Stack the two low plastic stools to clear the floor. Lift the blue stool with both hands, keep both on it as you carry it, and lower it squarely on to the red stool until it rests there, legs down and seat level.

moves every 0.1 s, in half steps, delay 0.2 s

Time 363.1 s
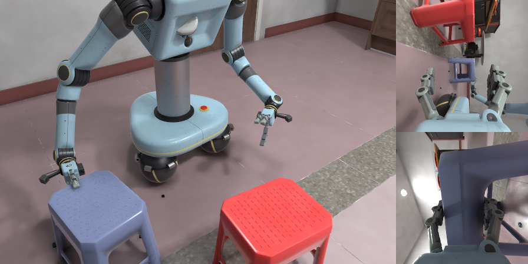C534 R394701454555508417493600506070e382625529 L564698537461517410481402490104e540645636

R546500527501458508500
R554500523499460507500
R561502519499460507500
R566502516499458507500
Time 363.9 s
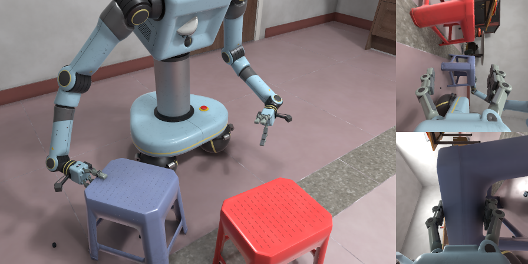C534 R418702463591509460491600502069e386628520 L563698537461517410481402490104e540645636

R605500502495460506500
R610502499495464503500
R613500498495468503500
R613500501495472503500
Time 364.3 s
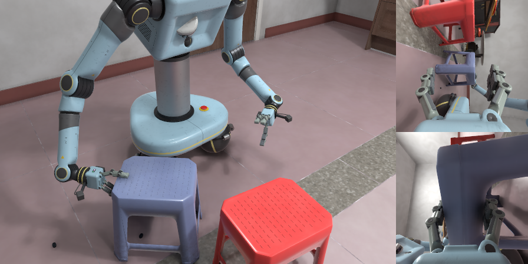C534 R438701464599510488490600499069e391631514 L563698537461517410481402490104e540645636

R612500506495474503500
R614500510493478502500
R613500514493482502500
R611500523493488502500
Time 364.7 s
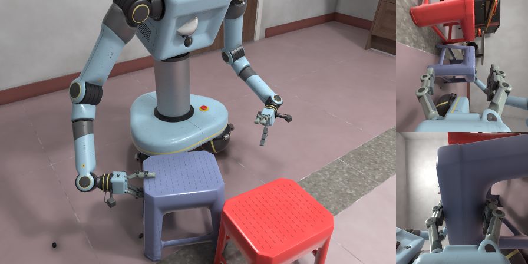C534 R462702465599510510491600498069e401636511 L563698537461517410481402490104e540645636

R608500531493492502500
R605500541493496502500
R599500548
R588500554493504502500
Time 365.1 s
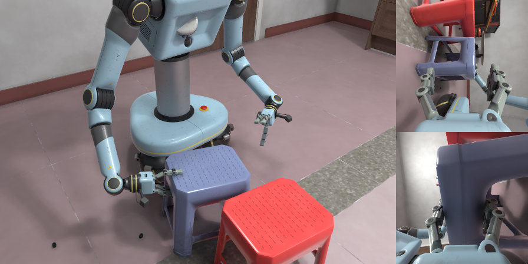C534 R485702470598510519491600496069e410642515 L563698537461517410481402490104e540645636

R574500555493506502500
R557502550494506500500
R542504540494506498500
R523504523496504499500
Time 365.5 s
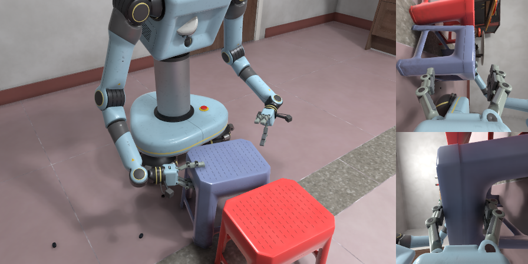C534 R503702481598510517491599496069e416646525 L563698537461517410481402490104e540645636

hold
hold
R500498500493500502500
R500498500
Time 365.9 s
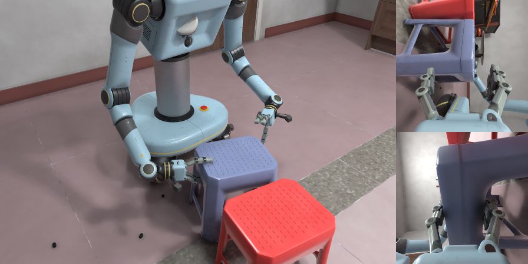C534 R507702485598509515492600497069e418646528 L564698537461517410481402490104e540645636

R500500500492500503500
R498500499
hold
R498500499496502502522 L501500496
L506500476500508500500
L510498453498516499500
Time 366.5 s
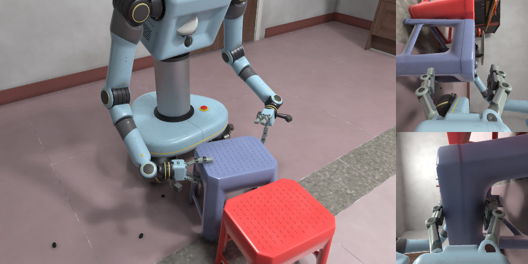C534 R507702485598509515492600496069e418646528 L564698537461517410481402490104e540645636

L507498432498522499500
L502502422501522498500
R501500496500508500500 L493504417501518498500
R502500491500518500500 L488506417501514498500
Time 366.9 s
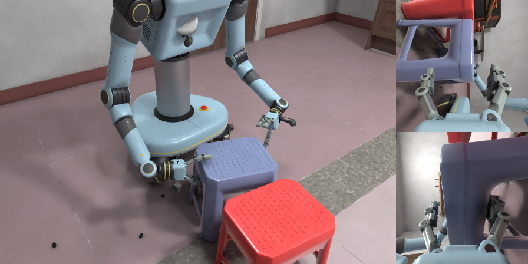C534 R507702485598509515491599495096e417646529 L565698526451516415480402493104e546648621

R501500490501526498500 L480506423501508498500
R502500489501528498500 L477508429
R501500490501526498500 L475508443
R501498490500522500500 L478506459
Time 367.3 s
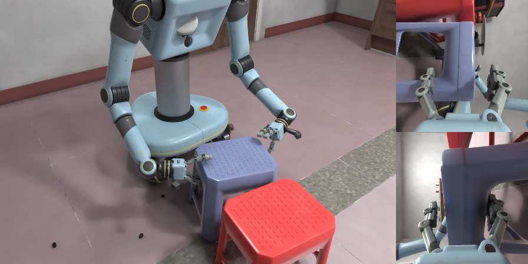C534 R507702484599509504491600496098e417646532 L562700511444517419479402495104e548649607

R500500494500514500500 L486504480
L495502493
hold
R500498500500500500460 L500498500500500500460
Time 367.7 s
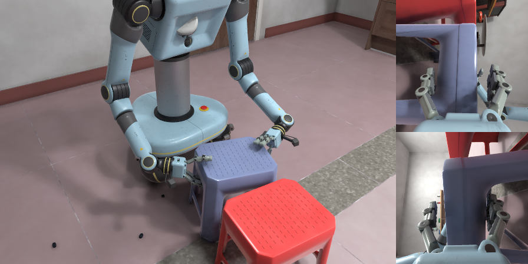C534 R507702482599509489491600497099e416645537 L558701502444517419479402494104e546649599

R500498500500500500460 L500498500500500500460
R500498500500500500460 L500498500500500500460
L500498500500500500460
hold
